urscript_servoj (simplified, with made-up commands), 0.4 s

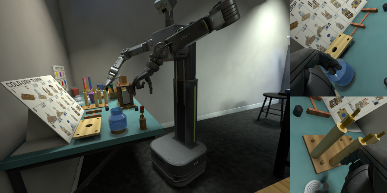R joints 74 64 -109 101 44 -28 47, 511 -279 819, 0 0 -100, 94 33 0, 60, tips 12 -10 103, 13 88 104, 5 36 63, -9 34 56, -18 33 50. L joints 100 71 -124 107 77 -28 13, 503 299 905, 0 0 -100, -87 50 0, 65, tips 13 0 105, 20 -78 105, 5 -78 105, -8 -34 55, -18 -33 50. Torso joints 744. Base. Camera 803 832 1032, -49 -84 -24, -85 52 -7
right: servoj([1.2947, 1.1087, -1.9021, 1.7698, 0.7649, -0.4913, 0.8236])
right: rq_move(65)
right: set_thumb([0.012, -0.010, 0.103])
right: set_index([0.013, 0.088, 0.104])
right: set_middle([0.005, 0.036, 0.063])
right: set_ring([-0.009, 0.034, 0.056])
right: set_little([-0.018, 0.033, 0.050])
left: servoj([1.7391, 1.2350, -2.1720, 1.8732, 1.3418, -0.4943, 0.2238])
left: rq_move(49)
left: set_thumb([0.013, 0.000, 0.105])
left: set_index([0.020, -0.078, 0.105])
left: set_middle([0.005, -0.078, 0.105])
left: set_ring([-0.008, -0.034, 0.055])
left: set_little([-0.018, -0.033, 0.050])
set_torso([0.744])
set_base([0.000, 0.000, 0.0000])

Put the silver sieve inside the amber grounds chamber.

right: servoj([1.2466, 1.0671, -1.9173, 1.7048, 0.6895, -0.4405, 0.8892])
right: rq_move(143)
right: set_thumb([0.013, 0.008, 0.105])
right: set_index([0.013, 0.074, 0.106])
right: set_middle([0.005, 0.036, 0.062])
right: set_ring([-0.009, 0.033, 0.055])
right: set_little([-0.018, 0.033, 0.049])
left: rq_move(48)
left: set_ring([-0.008, -0.034, 0.056])
left: set_little([-0.017, -0.033, 0.049])
